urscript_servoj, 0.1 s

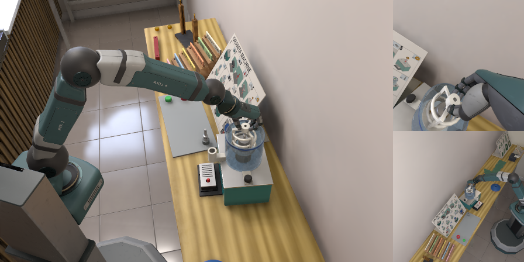R joints 58 26 96 20 13, 406 -518 1098, 12 5 -99, 37 -93 0, 21, tips 16 27 124, 25 64 125, 7 62 125. Torso joints 692. Base. Camera -386 -654 1954, 63 25 -74, 31 -95 -6
servoj([1.0180, 0.4622, 1.6786, 0.3443, 0.2215])
rq_move(199)
set_thumb([0.016, 0.027, 0.124])
set_index([0.025, 0.064, 0.125])
set_middle([0.007, 0.062, 0.125])
set_torso([0.692])
set_base([0.000, 0.000, 0.0000])

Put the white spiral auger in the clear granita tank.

servoj([1.0181, 0.4625, 1.6934, 0.3223, 0.2113])
rq_move(239)
set_thumb([0.018, 0.041, 0.121])
set_index([0.023, 0.054, 0.123])
set_middle([0.007, 0.058, 0.124])
set_base([0.000, 0.000, -0.0003])
